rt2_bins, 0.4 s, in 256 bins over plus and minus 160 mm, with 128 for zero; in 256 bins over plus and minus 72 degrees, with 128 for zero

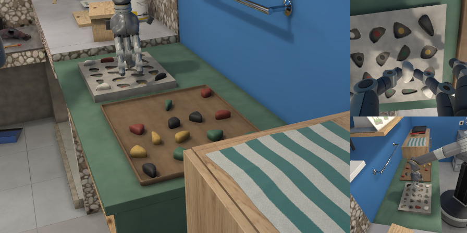R 640 -125 93, 0 0 -100, -79 -62 0, 21, tips 0 -25 175, 30 95 176, 0 19 178, -30 94 176. Base. Camera -622 -1006 628, 78 44 -45, 46 -88 -5

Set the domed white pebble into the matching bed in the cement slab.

0 141 183 118 127 128 102 244 128 128 128 128 128 128 128 128 128 128 128 128 128 128 128
